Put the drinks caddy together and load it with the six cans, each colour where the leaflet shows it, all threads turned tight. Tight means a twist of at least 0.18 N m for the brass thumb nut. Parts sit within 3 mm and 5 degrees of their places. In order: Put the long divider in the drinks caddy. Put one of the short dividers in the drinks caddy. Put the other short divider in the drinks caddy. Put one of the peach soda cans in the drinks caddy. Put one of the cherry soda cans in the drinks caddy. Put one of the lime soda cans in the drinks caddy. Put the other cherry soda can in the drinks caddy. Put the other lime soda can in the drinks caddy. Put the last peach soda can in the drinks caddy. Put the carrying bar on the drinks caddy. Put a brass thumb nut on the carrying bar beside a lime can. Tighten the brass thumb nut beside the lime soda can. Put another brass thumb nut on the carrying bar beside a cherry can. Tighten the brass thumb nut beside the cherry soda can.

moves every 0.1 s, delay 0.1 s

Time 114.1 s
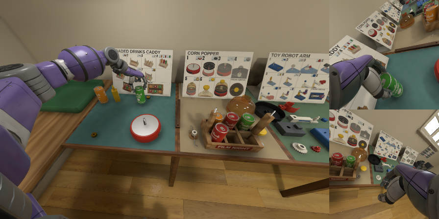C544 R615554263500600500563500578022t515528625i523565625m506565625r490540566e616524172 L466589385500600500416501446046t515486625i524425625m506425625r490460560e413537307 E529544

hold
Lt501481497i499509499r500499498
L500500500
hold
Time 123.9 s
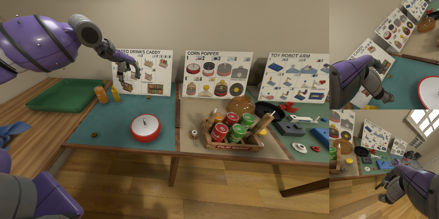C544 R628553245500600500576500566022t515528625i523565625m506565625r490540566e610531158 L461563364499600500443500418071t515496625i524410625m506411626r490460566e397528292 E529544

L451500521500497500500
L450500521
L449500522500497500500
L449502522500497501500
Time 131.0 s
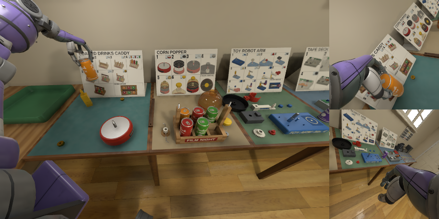C544 R628554245500600500575500566022t515528625i523565625m506565625r490540566e609532158 L402552390499600500454500411046t515487625i524426625m506425626r490457556e405522301 E529544

hold
hold
hold
hold
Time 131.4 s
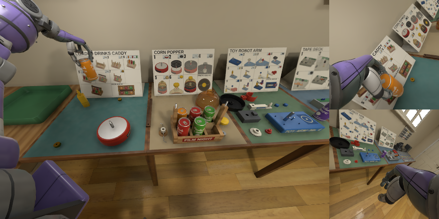C544 R628553245500600500576500566022t515528625i523565625m506565625r490540566e610532158 L402552390500600500454500411046t515487625i524426625m506425626r490457556e406522301 E529544

hold
hold
L507490496
L516483490
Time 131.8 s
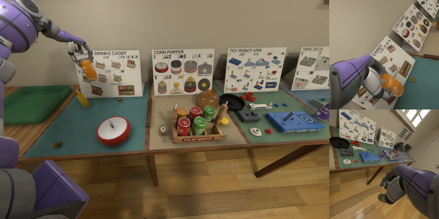C544 R628553245500600500576500566022t515528625i523565625m506565625r490540566e610532158 L402552390500600500454500411046t515487625i524426625m506425626r490457556e405522301 E529544

L527492482500502500500
L534508474500506500500
L534516471500512500500
L533515471500517500500
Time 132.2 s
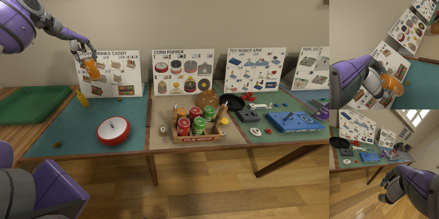C544 R628553245500600500576500566022t515528625i523565625m506565625r490540566e610532158 L412550383499600501451500413046t515487625i524426625m506425626r490457556e398525294 E529544

L534512471499519499500
L536508469499520499500
L536505467499521500500
L538505466500521500500
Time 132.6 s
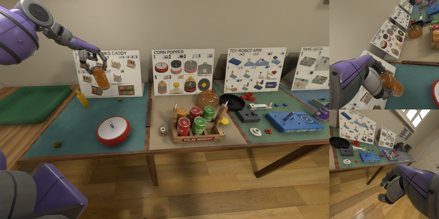C544 R628553245500600500576500566022t515528625i523565625m506565625r490540566e610532158 L427556371499600501430500428046t515487625i524426625m506425626r490457556e393528287 E529544

L538504465500520499500
L539503464499520499500
L540502463499521500500
L540500463500520500500
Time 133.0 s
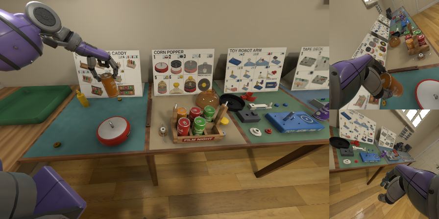C544 R628553245500600500576500566022t515528625i523565625m506565625r490540566e610532158 L443557356499600501412500452046t515487625i524426625m506425626r490457556e390529283 E529544

L541500462500520500500
L542499462499520499500
L542498462499520499500
L543498462499521500500
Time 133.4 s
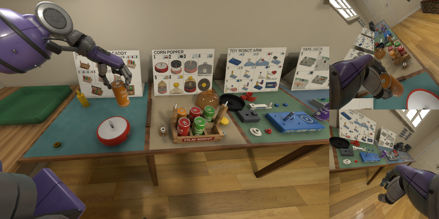C544 R628553245500600500576500566022t515528625i523565625m506565625r490540566e610532158 L460558340499600502402499479046t515487625i524426625m506425626r490457556e391529283 E529544

L543498463500520500500
L544497463500521499500
Re501500500 L544496464500520499500e518490523
L543495466499520500500e522487525
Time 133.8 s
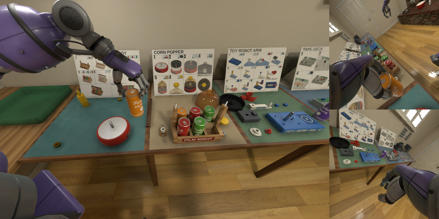C544 R628553245500600500576500566022t515528625i523565625m506565625r490540566e610532158 L478557324499600503400499509046t515487625i524426625m506425626r490457556e395528290 E529544

L544495467500520500500t500481497i499508499m500511496e527485527
L543496468500520500500
L543494469500520500500
L543493472500519499500
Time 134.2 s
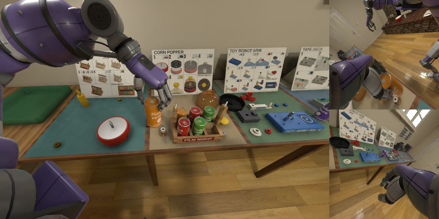C544 R628554245500600499576500566022t515528625i523565625m506565625r490540566e610532158 L496555310500600503407499538046t515487625i524426626m506426625r490457556e406522302 E529544

L543494474500519499500e546487527
L544494475500519499500e549485524
L547494476500513499500e551485520
L550493478e551487516
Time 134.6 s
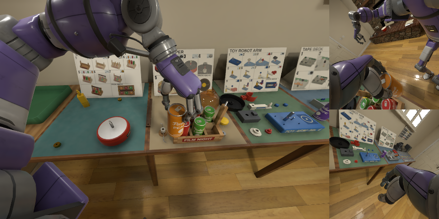C544 R628554245500600500576500566022t515528625i523565625m506565625r490540566e610532158 L515553299501600503422499562046t515487624i524426626m506426625r490457556e425516313 E529544

L553492482500501500500e554486512
L553492486e554485507
L556492492e556487503
L556494499e553492500
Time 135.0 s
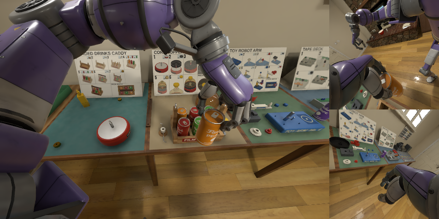C544 R628553245500600500576500566022t515528625i523565625m506565625r490540566e610532158 L537550291500600503425498566046t515487624i524426626m506426625r490457556e448510319 E529544

L550504510
L541516520
L524523535
L509526546e505522504
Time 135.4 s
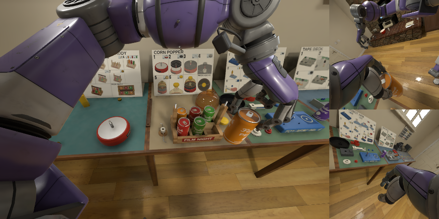C544 R628553245500600500576500566022t515528625i523565625m506565625r490540566e610532158 L557552294500600502425499566046t515487624i524426626m506426625r490457556e469510319 E529544

Re500498499 L500527551e500520505
L498529549e502519503
L498533543e502521502
L498538537e503523501
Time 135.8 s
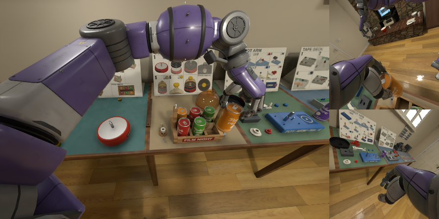C544 R628553245500600500576500566022t515528625i523565625m506565625r490540566e610532158 L560563313501600502425499566046t515487624i524426626m506426625r490457556e471519320 E529544

L498533522e503518501
L499526509e500513500
L500515502
hold
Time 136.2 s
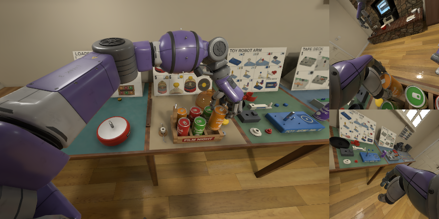C544 R628554245500600500576500566022t515528625i523565625m506565625r490540566e610532158 L559578324501600502425499566046t515487624i524426626m506426625r490457556e473528320 E529544

L500500500
hold
hold
L500501499499500500500
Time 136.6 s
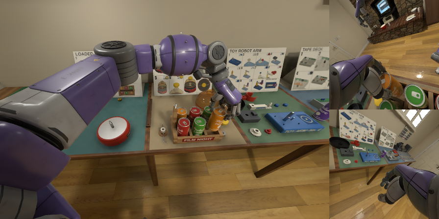C544 R628554245500600500576500566022t515528625i523565625m506565625r490540566e610532158 L559579324501600503425499566046t515487624i524426626m506426625r490457556e473528321 E529544

L499504499498500501500
L499507499
L500509500
L500513500
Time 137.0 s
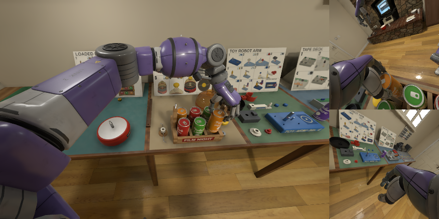C544 R628554245500600500576500566022t515528625i523565625m506565625r490540566e610532158 L559582324500600501425499566046t515487624i524426626m506426625r490457556e473530321 E529544

L500516500
L500519500
L500520500
L500516500
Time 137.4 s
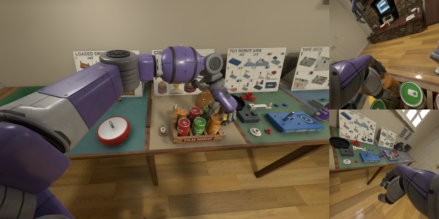C544 R628554245500600500576500566022t515528625i523565625m506565625r490540566e610532158 L559589324500600501425499566046t515487624i524426626m506426625r490457556e474534320 E529544

L500509500e501502500
L500504500e499499500
Le499499500
hold
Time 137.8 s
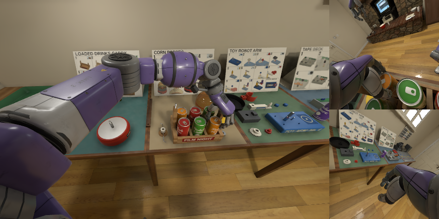C544 R628554245500600500576500566022t515528625i523565625m506565625r490540566e610532158 L559593324500600501425499566046t515487624i524426626m506426625r490457556e474535320 E529544

hold
L500500500t501486499i499506499m500508498
Lt500495500i500502500m500503500
Lt500501500i500499500m500499500
Lt500501500i500498500m500499500
Lt500501500i500498500m500498500
Lt500502500i500498500m500498500
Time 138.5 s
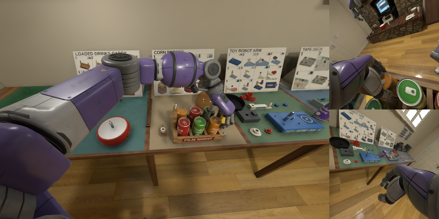C544 R628554245500600500576500566022t515528625i523565625m506565625r490540566e610532158 L559593324500600501425499566050t515489625i524425626m506424626r490457556e474535320 E529544

Lt500505500i500493500m500493500r500501502
Li500491500m500492500r500501505
Lt500501500r500501505
Lr500501506
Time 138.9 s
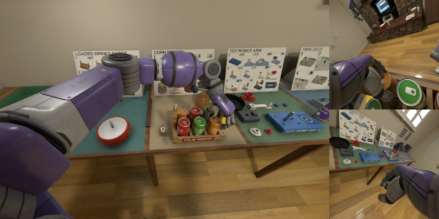C544 R628554245500600500576500566022t515528625i523565625m506565625r490540566e610532158 L559593324500600501425499566060t515493625i524418626m506418626r490458558e474535320 E529544

L500498500r500501505
L500486500r500501504
L497474501500499500500
L482473509500495500500
